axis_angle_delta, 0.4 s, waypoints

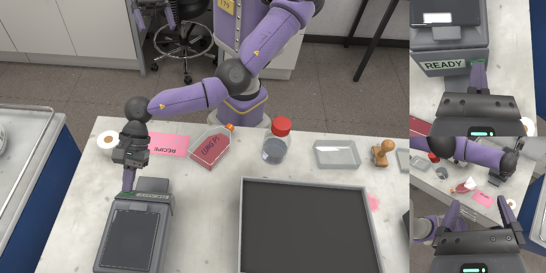R 289 -54 283, 28 85 -45, 96 -21 20, 68. L 549 165 82, 56 39 -73, 57 -82 0, 0. Camera 640 556 733, -39 -47 -79, -77 64 0

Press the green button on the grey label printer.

right position: -0.2 -0.2 0.0; rotation: -0.36 -0.93 0.09 0.1
left position: 0.4 0.3 -0.7; rotation: -0.12 -0.35 -0.93 0.7
